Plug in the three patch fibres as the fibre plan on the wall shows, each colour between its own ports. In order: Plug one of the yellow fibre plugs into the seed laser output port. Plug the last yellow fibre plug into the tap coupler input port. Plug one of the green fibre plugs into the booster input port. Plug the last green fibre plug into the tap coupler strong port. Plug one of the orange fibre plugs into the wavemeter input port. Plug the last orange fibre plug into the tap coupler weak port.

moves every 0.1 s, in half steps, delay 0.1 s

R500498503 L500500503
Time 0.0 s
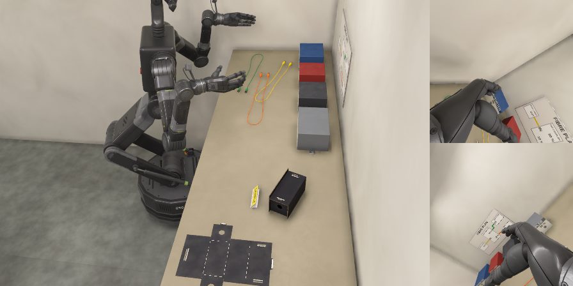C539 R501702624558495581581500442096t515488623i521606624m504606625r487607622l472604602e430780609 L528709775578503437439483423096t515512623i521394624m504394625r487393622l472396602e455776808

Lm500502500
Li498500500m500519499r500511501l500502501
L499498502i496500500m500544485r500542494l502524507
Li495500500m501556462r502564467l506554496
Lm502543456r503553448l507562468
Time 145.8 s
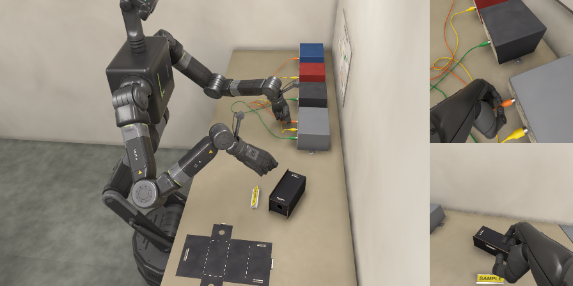C539 R524733506520591537588500453012t517528606i518566607m506544574r490540566l478539560e429730477 L565772616530582451486453413000t516460604i519446608m507456564r490459557l478459552e482739657

L517496493
Lr499498499
L517494493
hold
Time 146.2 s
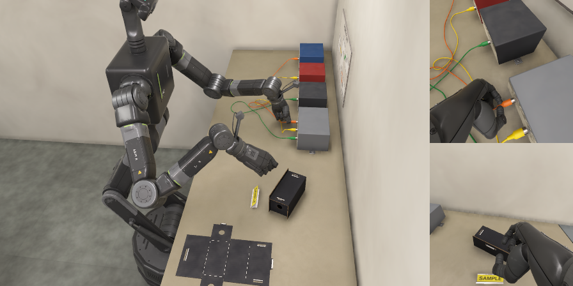C539 R524733506520591537588500453012t517528606i518566607m506544574r490540566l478539560e429730477 L565772616530582451486453413000t516460604i519446608m507455563r490458556l478458551e482739656

hold
L511494496
L504496498
L499498502
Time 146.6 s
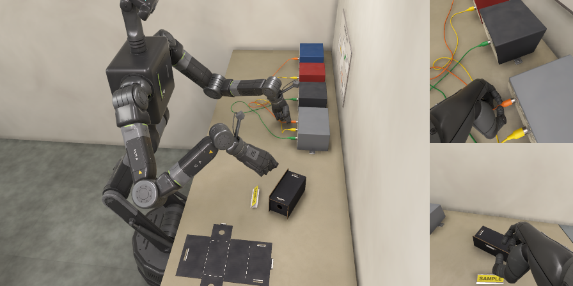C539 R524733506520591537588500453012t517528606i518566607m506544574r490540566l478539560e429730477 L565772616531582451486453413000t516460604i519446608m507455563r490457556l478458551e482740657

L496500502
L496500502
hold
L497498500
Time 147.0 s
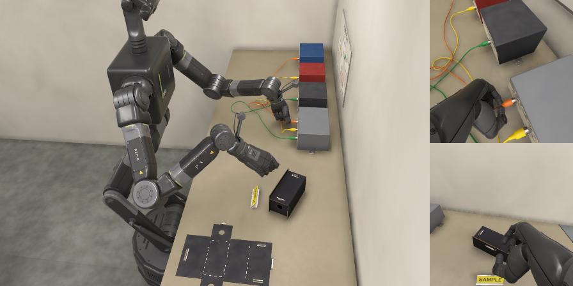C539 R525734506520591537588500453012t517528606i518566607m506544574r490540566l479539560e429730476 L565772616530582451485453413000t517461605i519447608m507455563r490457556l478458551e481740658

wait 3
Lt504479485i505521483m500500501r500500501
Lt502491494i502509493m500501505r500501502l501501503
Lt500504500i499493499m500502508r500502505l501502507
Lt500511503i498488500m500501510r500502509l500502505
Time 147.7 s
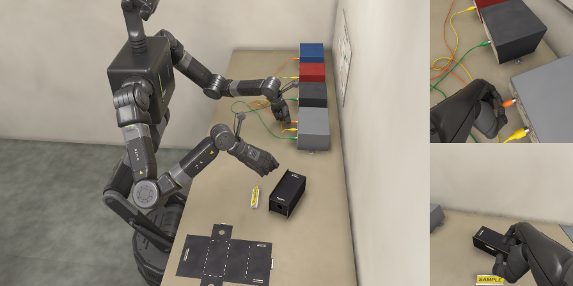C539 R525734506520591537588500453012t517528606i518566607m506544574r490540566l478539560e429730477 L565772616530582451485453413000t518461605i520446608m507456565r490458557l478459553e481740658

Lt500513503i498487500m500500506l500501503
Lm500499504l500500502
Lt500503499i500497500
Lt500499499
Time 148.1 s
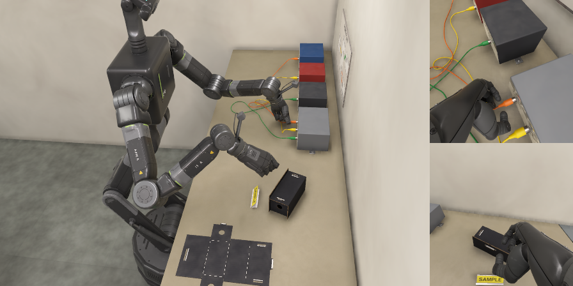C539 R525734506520591537588500453012t517528606i518566607m506544574r490540566l478539560e429730477 L564772616530582451485453413014t518474608i518433607m507457574r490459565l478461558e481740658

L495492506i500501501l501500501
L488480514i500501500
L480470520l501500501e495500524
L477466520501502498500
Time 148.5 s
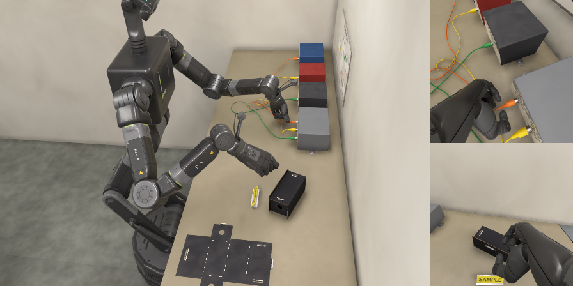C539 R525734506520591538588500453012t517528606i518566607m506544574r490540566l478539560e429730477 L563769617531582451485453413012t518472607i518434608m507456574r490459566l479461559e480741659

L474464517505504497500
L471462515508506497500
L462456510512510495500t499506500i499494500
L451448508521516492500t498510500i498490500
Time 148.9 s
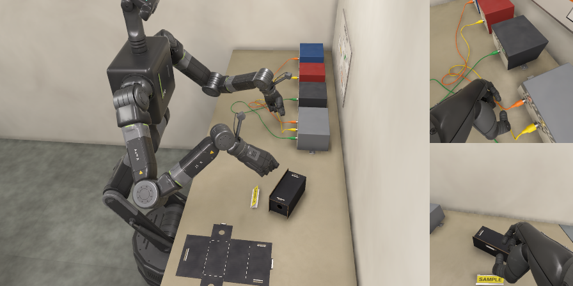C539 R525734506520591537588500453012t517528606i518566607m506544574r490540566l478539560e429730477 L557762621531583454481458411012t518472607i518434607m507456574r490459566l479461559e479741664

L449450503523518489500
L459460501519514490500
L467468498517512493500e508488518
L471466493517514493500e525466535
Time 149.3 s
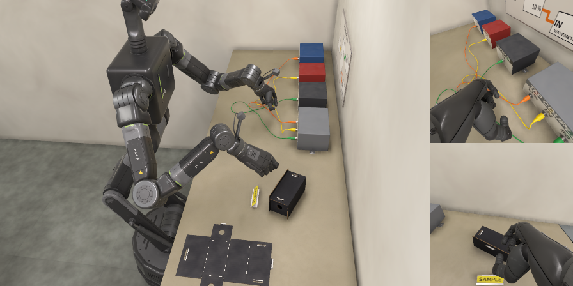C539 R524734506520591537588500453012t517528606i518566607m506544574r490540566l478539560e429730477 L547751621533588465467476409027t516482607i516424607m507456574r490459566l479461559e479739669

L471466493517514493500e553418570
L463464497519516490500e572372584
L455462503522516490500e571356567
L458466503519514493500e556372539
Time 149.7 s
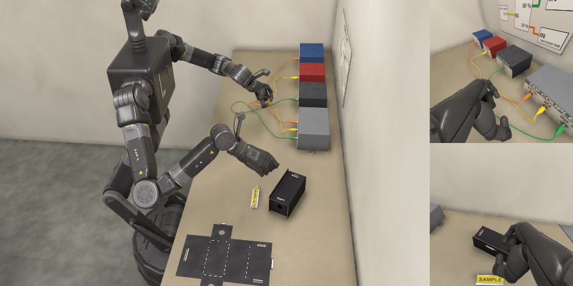C539 R525734506520591537588500453012t517528606i518566607m506544574r490540566l478539560e429730476 L539744620536590474455492411027t516482607i516424607m507456574r490459566l479461559e492716684

L469472502515512498500e539402516
L482482500508508499500e520444504
L493492502503502500500
hold
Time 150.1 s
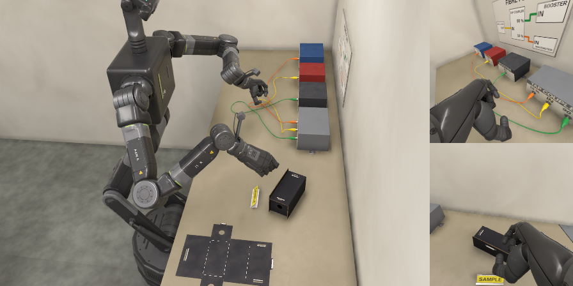C539 R524734506520591537588500453012t517528606i518566607m506544574r490540566l478539560e429730477 L535740621537591479450500413027t516482607i516424607m507456574r490459566l479461559e497703686

hold
hold
hold
L498498499
hold
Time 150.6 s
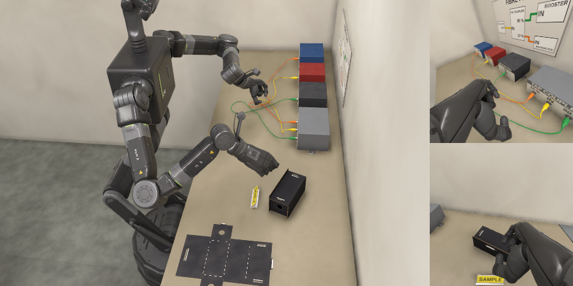C539 R525734506520591537588500453012t517528606i518566607m506544574r490540566l478539560e429730477 L535741621536591479450500413027t516482607i516424607m507456574r490459566l479461559e497703686

hold
hold
hold
hold
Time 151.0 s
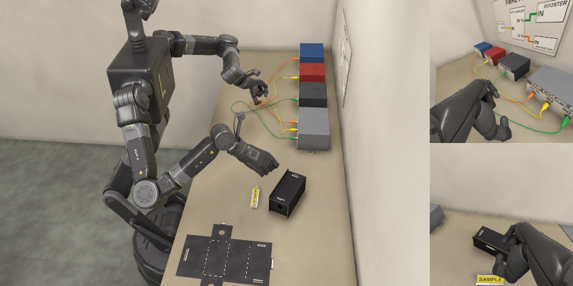C539 R525734506520591537588500453012t517528606i518566607m506544574r490540566l478539560e429730477 L535741621536591479450500413027t516482607i516424607m507456574r490459566l479460559e497703685

hold
hold
hold
hold
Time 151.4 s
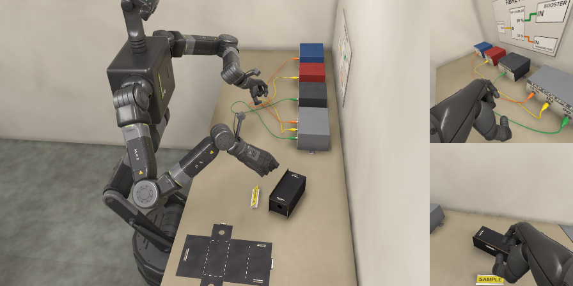C539 R525734506520591537588500453012t517528606i518566607m506544574r490540566l479539560e429730477 L535741621536591479450500413027t516482607i516424607m507456574r490459566l479461559e497703685

hold
hold
hold
L497498500
done
